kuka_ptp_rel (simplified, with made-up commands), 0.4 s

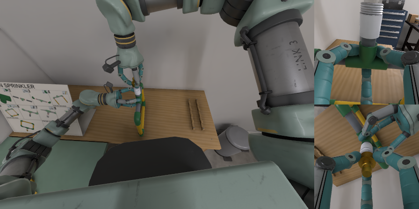R joints 121 5 -106 89 -87 96 -152, 448 44 308, -2 -1 -100, 94 34 -2, 23, tips 0 -19 146, 17 10 146, -17 10 147. L joints 38 42 -46 100 -61 63 -151, 449 46 202, -7 -100 -3, -83 4 56, 29, tips 0 23 146, 20 -7 146, -20 -12 145. Torso joints 376. Base. Head -7 53. Camera 100 -7 603, 60 -7 -80, -12 -99 0

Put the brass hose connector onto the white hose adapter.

R: PTP_REL {A1 -0.07, A2 0.11, A3 -0.05, A4 0.12, A5 -0.07, A6 -0.09, A7 0.04}
R: GRIP(8.6)
L: GRIP(14.5)
